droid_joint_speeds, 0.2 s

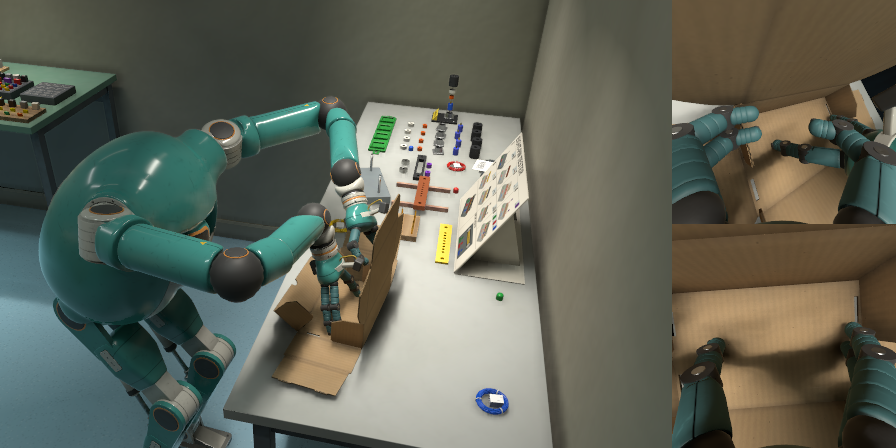R joints 120 42 -84 106 -108 84 4, 525 -6 19, 37 -4 -93, -3 -100 3, 126, tips 0 -76 145, 12 74 147, -12 73 147. L joints 104 79 -73 123 -113 40 -22, 561 86 93, 52 -55 -66, -37 -84 41, 48, tips 0 33 129, 12 -32 131, -12 -30 130. Torso joints 352. Base. Camera 844 -1061 943, -27 80 -53, 94 34 3

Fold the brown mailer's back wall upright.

[0.00, 0.00, 0.00, 0.00, 0.00, 0.00, 0.00, 0.06, 0.000, 0.000, 0.000, 0.000, 0.000, 0.000, 0.000, 0.000, 0.000, -0.02, -0.01, 0.00, 0.00, -0.03, 0.00, 0.02, 0.61, 0.000, 0.000, 0.000, 0.000, 0.000, 0.000, 0.000, -0.007, 0.006, 0.000, 0.000, 0.000, 0.00]
